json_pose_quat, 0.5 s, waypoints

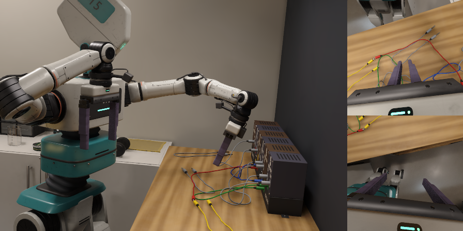R 280 -220 244, 0 0 -100, 0 -100 0, 128. L 496 237 111, -34 -6 -94, -19 98 1, 22. Base. Camera 990 -1217 552, -42 89 -18, 90 44 6
{"right": {"position": [0.280, -0.220, 0.244], "rotation": [0.000, -1.000, 0.000, 0.000], "gripper": 0.128}, "left": {"position": [0.496, 0.237, 0.111], "rotation": [0.173, 0.097, -0.980, 0.013], "gripper": 0.022}, "base": [0.000, 0.000, 0.000]}

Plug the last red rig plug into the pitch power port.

{"right": {"position": [0.280, -0.221, 0.244]}, "left": {"position": [0.482, 0.167, 0.101], "rotation": [0.146, 0.514, -0.840, 0.090]}}
